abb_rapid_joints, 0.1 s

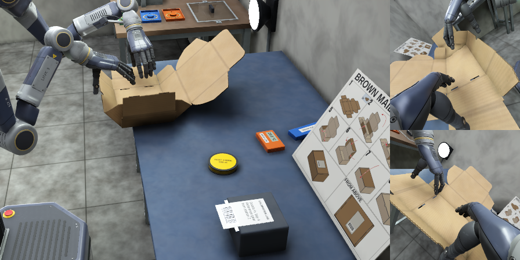R joints -20 16 -25 117 -15 -90 25, 416 24 909, 16 5 -99, 95 27 17, 96, tips 15 -12 123, 21 106 124, 4 107 125, -12 107 121, -28 103 103. L joints 42 40 -36 81 65 -98 -66, 499 214 866, 3 -8 -100, -27 96 -9, 96, tips 14 12 123, 21 -106 124, 4 -106 125, -13 -107 122, -29 -104 102. Torso joints 553. Base. Camera 506 -1357 1638, 11 83 -55, 99 -12 0
T_ROB_R: MoveAbsJ [-19.8,16.1,-25.2,117.5,-15.1,-90.3,24.9], vmax, fine, tool0;
T_ROB_R: g_MoveTo 96.0;
T_ROB_R: Set_thumb [15.2,-12.2,123.0];
T_ROB_R: Set_index [20.9,106.1,124.0];
T_ROB_R: Set_middle [4.2,106.7,125.1];
T_ROB_R: Set_ring [-12.4,106.8,121.3];
T_ROB_R: Set_little [-27.8,103.2,102.9];
T_ROB_L: MoveAbsJ [41.9,39.6,-36.4,80.8,65.1,-98.1,-65.9], vmax, fine, tool0;
T_ROB_L: g_MoveTo 96.0;
T_ROB_L: Set_thumb [14.4,12.0,123.0];
T_ROB_L: Set_index [21.3,-106.0,124.1];
T_ROB_L: Set_middle [4.0,-105.7,125.3];
T_ROB_L: Set_ring [-12.5,-106.9,121.8];
T_ROB_L: Set_little [-28.5,-104.1,102.4];
Set_torso [552.6];
Set_base [0.0,0.0,0.0];

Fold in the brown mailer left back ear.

T_ROB_R: MoveAbsJ [-19.9,9.2,-26.2,113.9,-19.4,-80.9,28.6], vmax, fine, tool0;
T_ROB_R: Set_thumb [15.1,-12.4,123.0];
T_ROB_R: Set_index [20.8,106.0,124.2];
T_ROB_R: Set_middle [4.2,106.0,125.4];
T_ROB_R: Set_ring [-12.0,106.4,122.1];
T_ROB_R: Set_little [-28.0,104.6,102.5];
T_ROB_L: MoveAbsJ [47.7,38.6,-33.4,80.8,65.3,-99.8,-67.3], vmax, fine, tool0;
T_ROB_L: Set_thumb [14.6,11.9,123.2];
T_ROB_L: Set_index [20.9,-105.8,123.7];
T_ROB_L: Set_middle [4.1,-105.8,125.2];
T_ROB_L: Set_little [-28.5,-104.1,102.6];
Set_base [0.0,-0.1,0.0];
